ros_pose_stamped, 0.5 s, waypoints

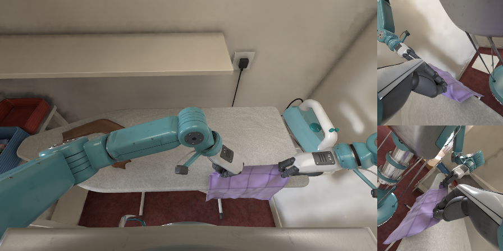R 282 -292 981, 9 21 -97, 6 97 22, 0, tips 15 41 125, 22 49 125, 4 48 126. L 286 -104 980, 7 0 -100, 28 96 2, 0, tips 14 -41 124, 21 -48 125, 6 -48 126. Base. Head 0 54. Camera 105 0 1478, 58 0 -81, 0 -100 0
right_pose: {position: {x: 0.2824, y: -0.2925, z: 0.9807}, orientation: {x: 0.036, y: 0.993, z: 0.109, w: 0.041}}
right_gripper: {position: 0.0000}
right_thumb: {thumb_x: 0.0149, thumb_y: 0.0409, thumb_z: 0.1251}
right_index: {index_x: 0.0216, index_y: 0.0487, index_z: 0.1251}
right_middle: {middle_x: 0.0043, middle_y: 0.0476, middle_z: 0.1256}
left_pose: {position: {x: 0.2858, y: -0.1044, z: 0.9801}, orientation: {x: 0.142, y: 0.989, z: 0.007, w: 0.036}}
left_gripper: {position: 0.0000}
left_thumb: {thumb_x: 0.0145, thumb_y: -0.0413, thumb_z: 0.1240}
left_index: {index_x: 0.0215, index_y: -0.0484, index_z: 0.1251}
left_middle: {middle_x: 0.0057, middle_y: -0.0477, middle_z: 0.1259}
base: {forward: 0.0000, left: 0.0000, turn_left: 0.000}
head: {pan: -0.001, tilt: 0.950}

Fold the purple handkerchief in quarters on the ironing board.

right_pose: {position: {x: 0.3371, y: -0.2931, z: 0.9672}, orientation: {x: 0.036, y: 0.992, z: 0.103, w: 0.065}}
right_thumb: {thumb_x: 0.0195, thumb_y: 0.0752, thumb_z: 0.1081}
right_index: {index_x: 0.0178, index_y: 0.0272, index_z: 0.1136}
right_middle: {middle_x: 0.0051, middle_y: 0.0360, middle_z: 0.1189}
left_pose: {position: {x: 0.3399, y: -0.1052, z: 0.9665}, orientation: {x: 0.129, y: 0.990, z: 0.007, w: 0.062}}
left_thumb: {thumb_x: 0.0191, thumb_y: -0.0709, thumb_z: 0.1090}
left_index: {index_x: 0.0177, index_y: -0.0265, index_z: 0.1134}
left_middle: {middle_x: 0.0057, middle_y: -0.0361, middle_z: 0.1189}
